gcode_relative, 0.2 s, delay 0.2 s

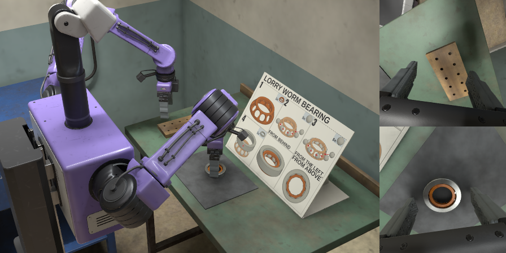R 487 45 904, 0 0 -100, -58 -81 0, 94. L 463 345 965, 0 0 -100, 59 81 0, 87. Base. Camera -204 -1033 1911, 40 73 -56, 87 -49 -1

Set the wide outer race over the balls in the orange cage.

T1 G91 G1 X-1.4 Y-1.0 Z8.1
